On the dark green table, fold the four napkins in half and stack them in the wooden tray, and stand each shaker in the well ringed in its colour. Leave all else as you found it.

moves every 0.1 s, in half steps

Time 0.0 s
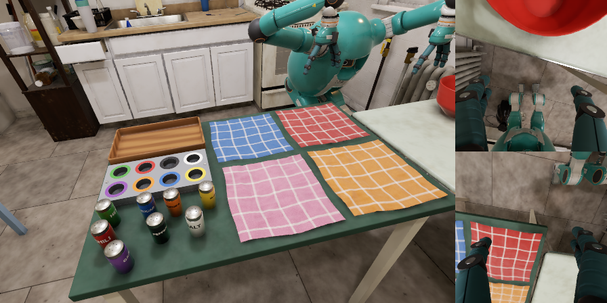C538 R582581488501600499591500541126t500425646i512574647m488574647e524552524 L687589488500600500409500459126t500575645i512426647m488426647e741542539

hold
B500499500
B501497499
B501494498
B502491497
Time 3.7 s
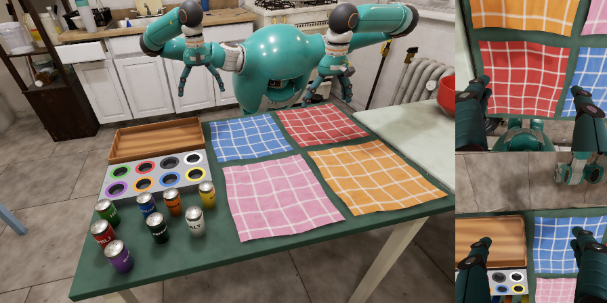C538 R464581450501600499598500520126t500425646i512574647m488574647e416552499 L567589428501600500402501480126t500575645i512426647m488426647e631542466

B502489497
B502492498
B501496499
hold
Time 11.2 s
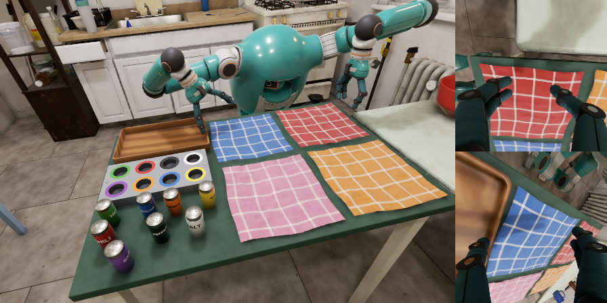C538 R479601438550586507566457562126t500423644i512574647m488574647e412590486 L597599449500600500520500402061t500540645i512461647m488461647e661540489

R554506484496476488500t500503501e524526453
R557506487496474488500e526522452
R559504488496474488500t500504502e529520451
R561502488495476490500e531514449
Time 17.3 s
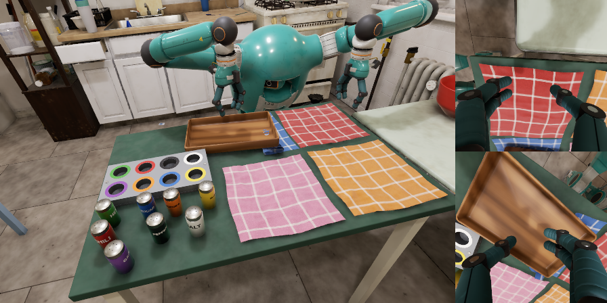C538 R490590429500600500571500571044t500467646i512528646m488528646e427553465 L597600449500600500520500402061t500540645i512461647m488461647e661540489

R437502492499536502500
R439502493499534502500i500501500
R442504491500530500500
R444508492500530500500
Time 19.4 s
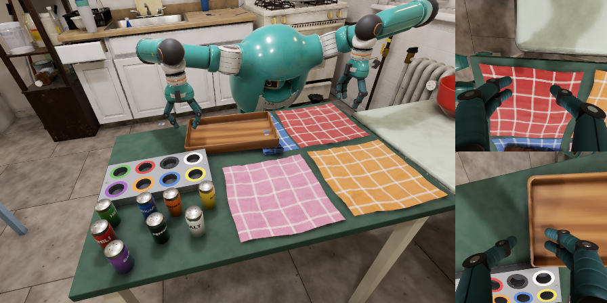C538 R451601424500600500600500507044t500468646i512530646m488530646e415556488 L597599449500600500520500402061t500540645i512461647m488461647e661540489

R500520500
R500522500
R498524499
R498526499
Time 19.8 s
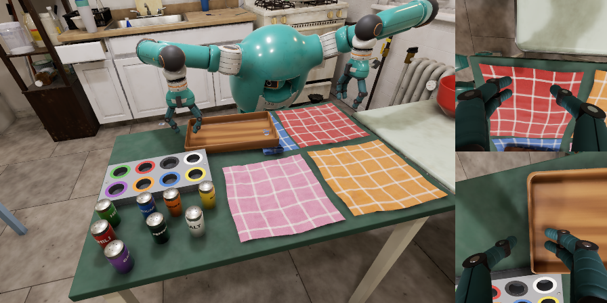C538 R451605424499600500600501507044t500468646i512530646m488530646e415557489 L597600449500600500520500402061t500540645i512461647m488461647e661540489

R500526500
R500524500
R501520498
R500514500
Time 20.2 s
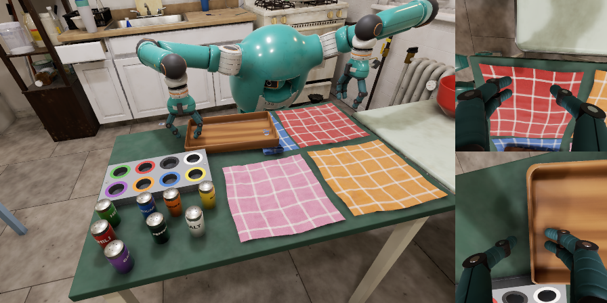C538 R451610424499600500600501507044t500468646i512530646m488530646e414557489 L597600449500600500520500402061t500540645i512461647m488461647e661540489

R500508500
hold
hold
Rt500504500i500496500m500496500
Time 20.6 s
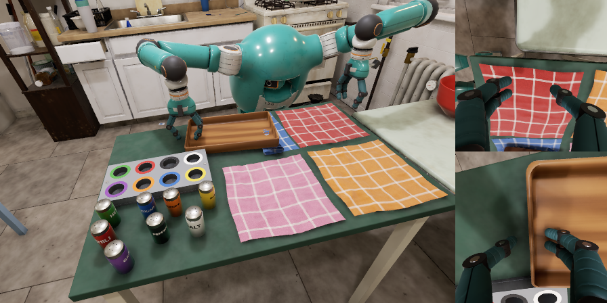C538 R451612424499600500600501507044t500468646i512530646m488529646e414557489 L597600449500600500520500402061t500540645i512461647m488461647e661540489

Rt500505500
Rt500505500i500496500m500496500
Rt500505500i500496500m500496500
Rt500505500i500496500m500496500
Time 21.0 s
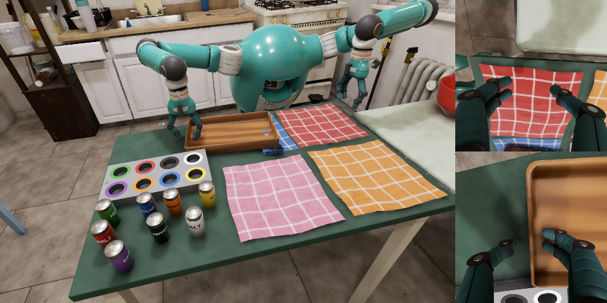C538 R451612424499600500600501507033t500475646i512525646m488524646e414557489 L597600449500600500520500402061t500540645i512461647m488461647e661540489

Rt500505500i500496500m500496500
Rt500505500i500496500m500496500
Rt500505500i500496500m500496500
Rt500505500i500496500m500496500
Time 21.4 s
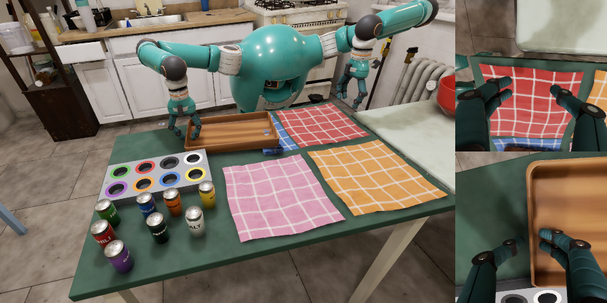C538 R451612424499600500600501507023t500480646i512521646m488520646e414557489 L597600449500600500520500402061t500540645i512461647m488461647e661540489

Rt500505500i500496500m500496500
Rt500505500i500496500m500496500
Rt500505500i500496500m500496500
Rt500505500i500496500m500496500
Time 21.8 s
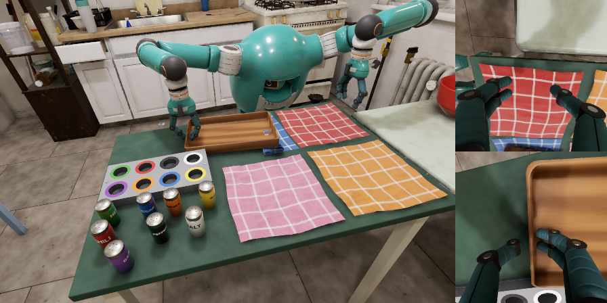C538 R451612424499600500600501507011t500487646i512515646m488515646e414557489 L597600449500600500520500402061t500540645i512461647m488461647e661540489

Rt500505500i500496500m500496500
Rt500505500i500496500m500496500
Rt500505500i500496500m500496500
Rt500500499i500496500m500496500
Rt500502499i500499500m500499500
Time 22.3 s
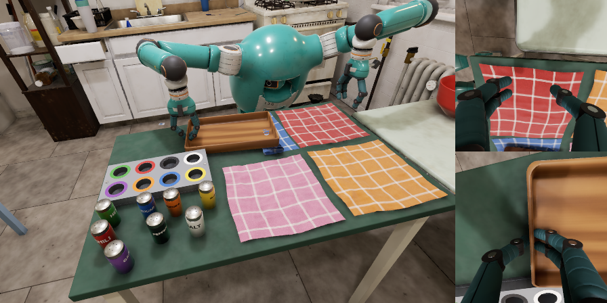C538 R451612424499600500600501507004t500490646i512511647m488511647e414557489 L597600449500600500520500402061t500540645i512461647m488461647e661540489

Rt500513494i500492497m500492497
Rt500524487i500484492m500484492
Rt500531480i500477488m500478488
Rt500529481m500478488
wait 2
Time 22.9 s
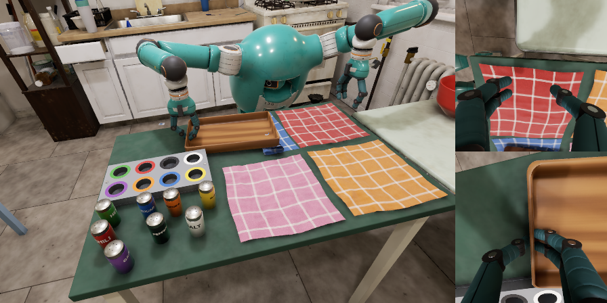C538 R451612424500600500600500507000t500493645i512510646m488510646e414557489 L597600449500600500520500402061t500540645i512461647m488461647e661540489

R496500499
R492500499
R488498498
R484498497500498500500
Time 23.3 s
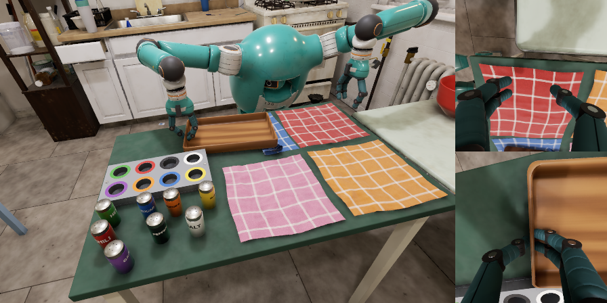C538 R450612424500600500600500507000t500493645i512510646m488510646e414557490 L597600449500600500520500402061t500540645i512461647m488461647e661540489

R482500498
R482500498
R480498498500498500500
R478498497
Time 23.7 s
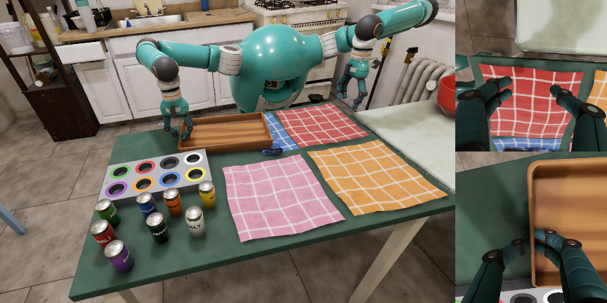C538 R445612423500600500600500509000t500493645i512510646m488510646e414557491 L597600449500600500520500402061t500540645i512461647m488461647e661540489

R475500498500498500500
R475500498
R477498499500498500500
R478498497
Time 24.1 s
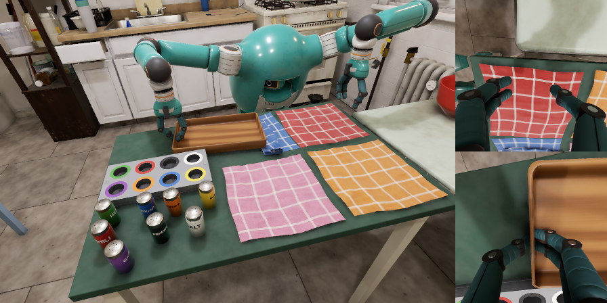C538 R440612423500600500599500510000t500493645i512510646m488510646e414556493 L597600449500600500520500402061t500540645i512461647m488461647e661540489

R478500497499498502500
R478500497
R478498497500498500500
R480498498e497508503
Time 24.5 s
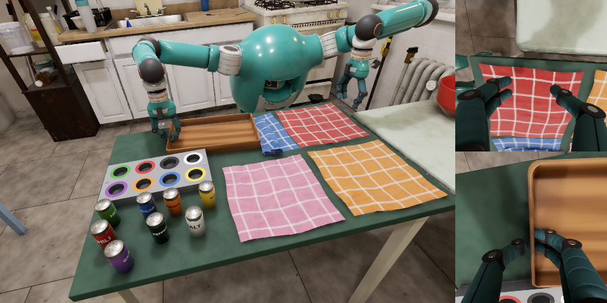C538 R434612422500600500599500512000t500493645i512510646m488510646e413556494 L597599449500600500520500402061t500540645i512461647m488461647e661540489

R484498499500498500500
R486498498
R488500498
R490500499
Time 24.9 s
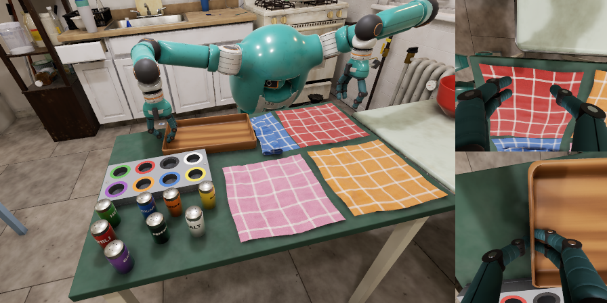C538 R432612422500600500599500512000t500493645i512510646m488510646e413557494 L597600449500600500520500402061t500540645i512461647m488461647e661540489

R494498500500498500500
hold
Rt500527482i500477487m500478488
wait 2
R496500499
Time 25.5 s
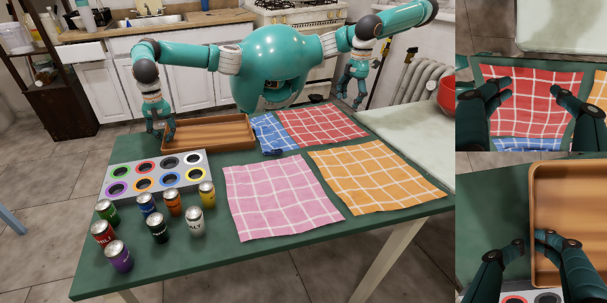C538 R431612422500600500599500513000t500493645i512510646m488510646e413557494 L597600449500600500520500402061t500540645i512461647m488461647e661540489

R490500499
R486500498
R484498497500498500500
R482498498
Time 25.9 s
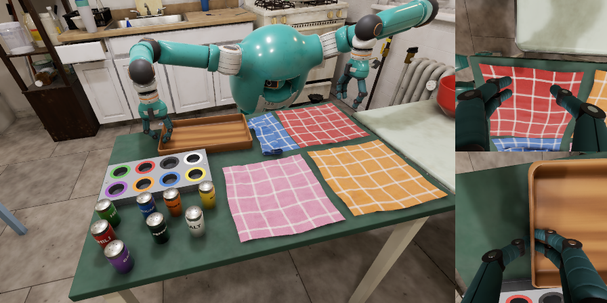C538 R428612421500600500599500514000t500493645i512510646m488510646e413557494 L597600449500600500520500402061t500540645i512461647m488461647e661540489

R480500498500498500500
R478500497
R476500496499498502500
R476498496499496502500
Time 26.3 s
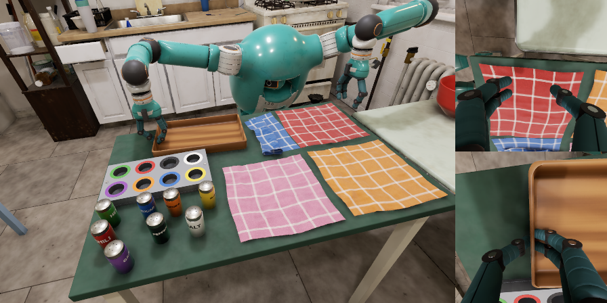C538 R423612421500600500599500515000t500493645i512510646m488510646e413557495 L597600449500600500520500402061t500540645i512461647m488461647e661540489

R474498496
R472500495500498500500
R470500494500498500500
R470498494500496500500
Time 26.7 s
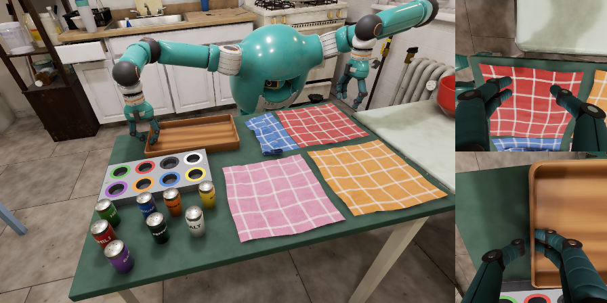C538 R416612419500600500599500517000t500493645i512510646m488510646e413557494 L597600449500600500520500402061t500540645i512461647m488461647e661540489

R470498494
R468500494500498500500t500527483m500477488
R468500494
R468498494499498502500
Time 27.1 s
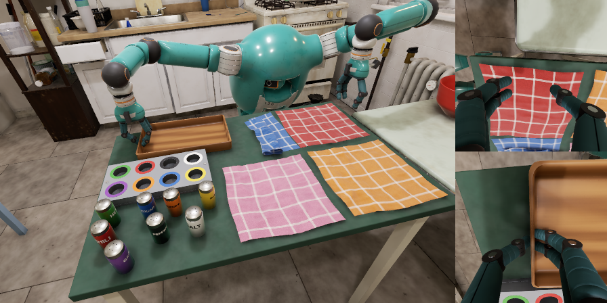C538 R410612418500600500598500518000t500493645i512510646m488510646e413557493 L597600449500600500520500402061t500540645i512461647m488461647e661540489

R468498494
R468500494
R468500494
R470498494500498500500
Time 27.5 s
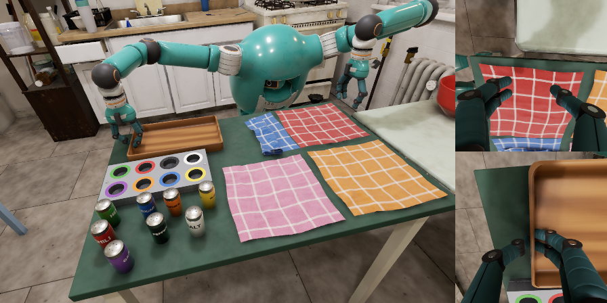C538 R403612417500600500598500519000t500493645i512510646m488510646e414557491 L597600449500600500520500402061t500540645i512461647m488461647e661540489

R470498494
R473500493
R475500494
R475498494
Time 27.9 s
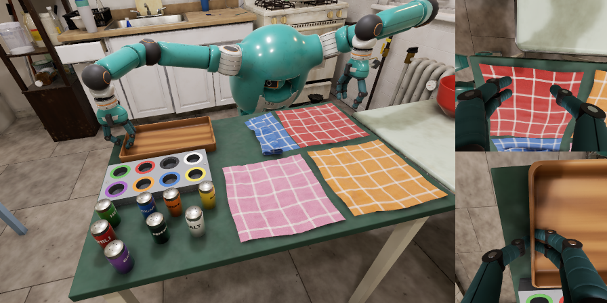C538 R397612415500600500598500520000t500493645i512510646m488510646e415557488 L597600449500600500520500402061t500540645i512461647m488461647e661540489

R474498496
R477500494
R480500496
R482500496
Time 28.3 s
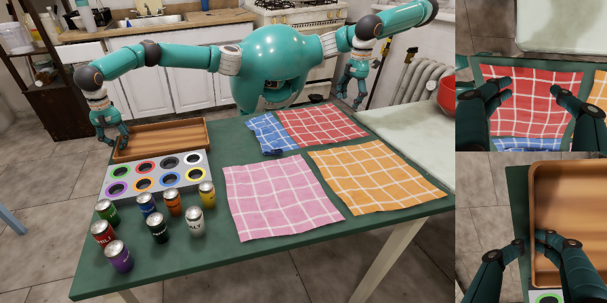C538 R392612414500600500598500520000t500493645i512510646m488510646e415557485 L597600449500600500520500402061t500540645i512461647m488461647e661540489

R484500497
R486500498500498500500
R488500498
R492498497
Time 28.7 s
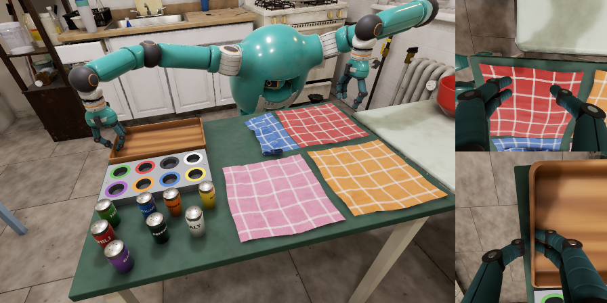C538 R389612414500600500598500521000t500493645i512510646m488510646e416558484 L597600449500600500520500402061t500540645i512461647m488461647e661540489

Rt500526484i500476487
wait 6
Rt500514493i500487494m500488494
Rt500499500i500499500m500499500
Rt500499500i500501500m500501500
Rt500498500i500503500m500503500
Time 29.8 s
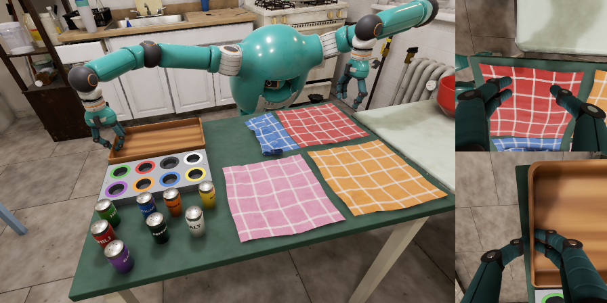C538 R389612414500600500598500521003t500491645i512511646m488511646e416558483 L597600449500600500520500402061t500540645i512461647m488461647e661540489

Rt500498499i500504499m500504499
Rt500491500i500508500m500508500
Rt500486500i500510501m500510501
Ri500507501m500508501
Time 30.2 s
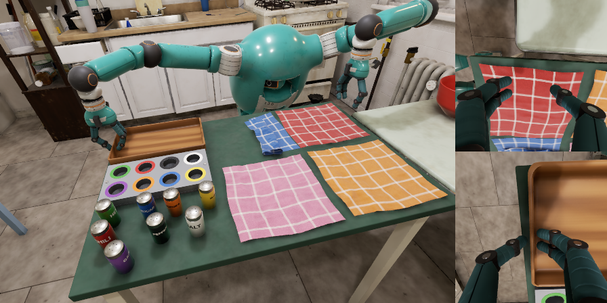C538 R389612414500600500598500521019t500483645i512519646m488518646e416558483 L597600449500600500520500402061t500540645i512461647m488461647e661540489

Ri500504500
Ri500502500
R500496500t500494500i500506500m500506500
R500488500
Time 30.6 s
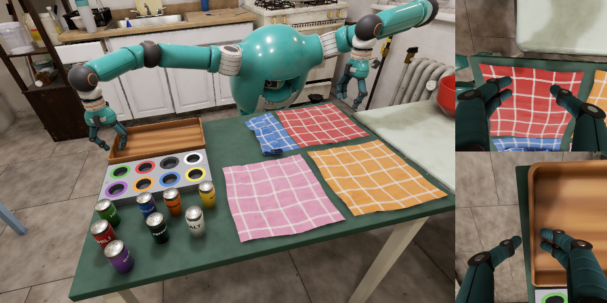C538 R389612414500600500598500521030t500476645i512523646m488523647e416558483 L597600449500600500520500402061t500540645i512461647m488461647e661540489

R500480500
R502476501
R500474500
R500472500
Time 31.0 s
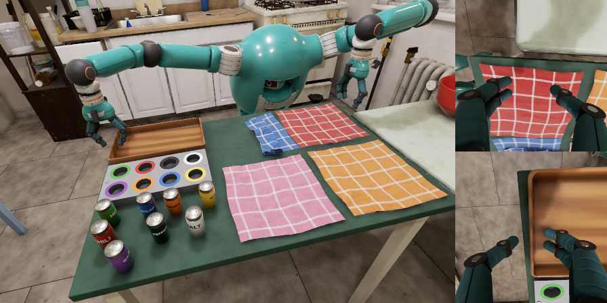C538 R389606414500600500598500521040t500471645i512528647m488528647e416557483 L597600449500600500520500402061t500540645i512461647m488461647e661540489

R503470499
R507472498500496500500
R513476500500494500500
R518476502500494500500
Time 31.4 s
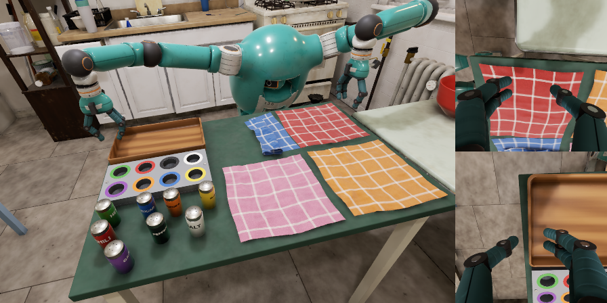C538 R390601414500600500597500523040t500471645i512528647m488528647e417557482 L597600449500600500520500402061t500540645i512461647m488461647e661540489

R523480501500496500500
R527484501500496500500
R525488502500496500500
R522490503500496500500
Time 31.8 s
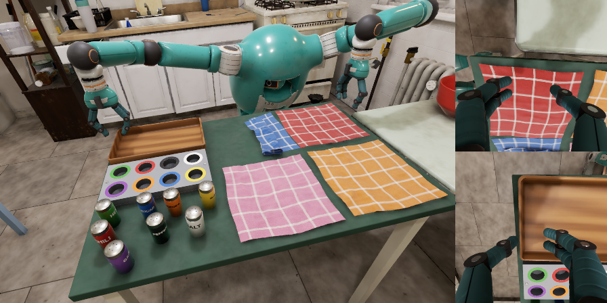C538 R396596414500600500596500526040t500471645i512528647m488528647e416556484 L597600449500600500520500402061t500540645i512461647m488461647e661540489

R515494501
R506498500
hold
hold
R500500500
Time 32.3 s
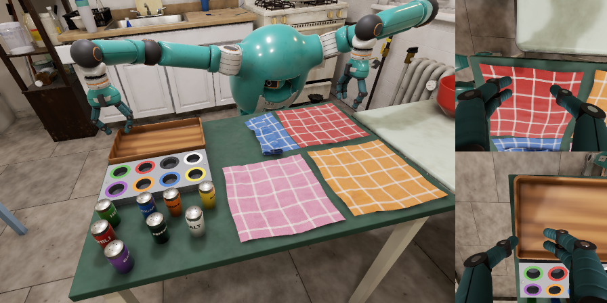C538 R398595414500600500596500527040t500471645i512528647m488528647e416556484 L597600449500600500520500402061t500540645i512461647m488461647e661540489

hold
R508500501500498500500t500497500i500503500m500503500
R520500502500494500500
R532498504500490500500
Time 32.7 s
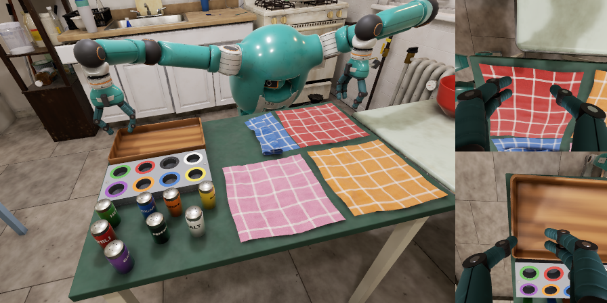C538 R401595415500600500595500530044t500468645i512530647m488530647e416556485 L597600449500600500520500402061t500540645i512461647m488461647e661540489

R540498507500488500500
R544498508500488500500m500501500e494506511
R548498507500486500500
R553498507501484498500
